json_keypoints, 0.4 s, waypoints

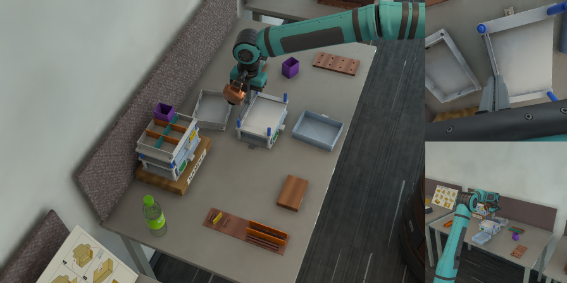R 809 485 753, -1 4 -100, -94 -35 0, 1. Camera 94 1246 1860, 48 -39 -78, -70 -71 -8
{"arm": {"points": [810.3, 479.6, 872.8, 818.6, 488.4, 752.9, 798.9, 481.1, 752.9]}}

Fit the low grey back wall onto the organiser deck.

{"arm": {"points": [813.8, 480.0, 868.3, 821.0, 490.0, 748.5, 802.2, 482.8, 748.5]}}
